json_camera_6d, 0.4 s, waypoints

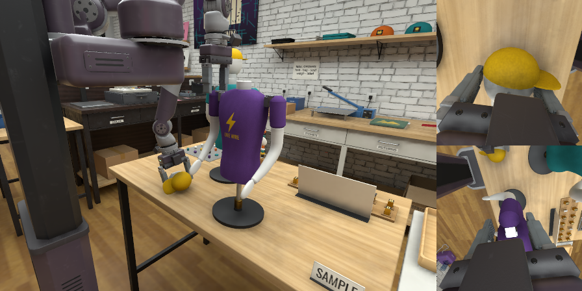R -8 -176 716, -2 96 29, 68 -20 71, 60. L -154 141 913, 23 94 25, -77 33 -55, 92. Base. Camera 441, 2 -95 -30
{"right": {"position": [-0.008, -0.176, 0.716], "rotation": [-0.734, -0.212, 0.645, 0.679, -0.201, 0.706], "gripper": 0.060}, "left": {"position": [-0.154, 0.141, 0.913], "rotation": [0.596, 0.062, -0.801, -0.768, 0.334, -0.546], "gripper": 0.092}, "base": [0.000, 0.000, 0.000]}

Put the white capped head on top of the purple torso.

{"right": {"position": [-0.008, -0.176, 0.715], "rotation": [-0.734, -0.212, 0.645, 0.679, -0.202, 0.706], "gripper": 0.060}, "left": {"position": [-0.154, 0.141, 0.913], "rotation": [0.596, 0.066, -0.800, -0.768, 0.336, -0.545], "gripper": 0.071}, "base": [0.000, 0.000, 0.000]}
